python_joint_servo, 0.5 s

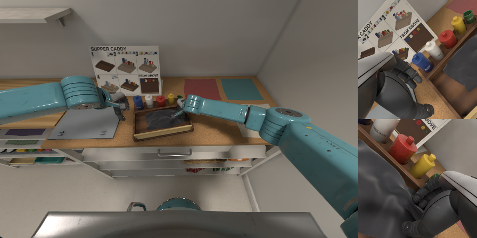R joints 71 15 -88 76 29 -55 65, 593 -13 834, 9 3 -100, 97 24 9, 39, tips 15 20 125, 21 74 125, 4 74 125. L joints 89 60 -90 126 46 -76 77, 481 235 968, 0 0 -100, -100 -7 0, 45, tips 15 -17 125, 21 -77 125, 4 -76 126. Torso joints 310. Base. Head 0 52. Camera 143 0 1358, 62 0 -79, 0 -100 0
right.servo_j([1.248, 0.258, -1.542, 1.335, 0.506, -0.969, 1.127])
right.gripper.move(0.039)
right.move_thumb(0.015, 0.020, 0.125)
right.move_index(0.021, 0.074, 0.125)
right.move_middle(0.004, 0.074, 0.125)
left.servo_j([1.549, 1.042, -1.571, 2.200, 0.812, -1.324, 1.335])
left.gripper.move(0.045)
left.move_thumb(0.015, -0.017, 0.125)
left.move_index(0.021, -0.077, 0.125)
left.move_middle(0.004, -0.076, 0.126)
torso.move(0.310)
base.move(0.000, 0.000, 0.000)
head.move(0.002, 0.907)

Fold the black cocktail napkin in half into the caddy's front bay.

right.servo_j([1.239, 0.254, -1.544, 1.323, 0.497, -0.958, 1.129])
right.gripper.move(0.033)
right.move_thumb(0.015, 0.024, 0.124)
right.move_index(0.021, 0.070, 0.125)
right.move_middle(0.004, 0.070, 0.125)
head.move(0.000, 0.907)
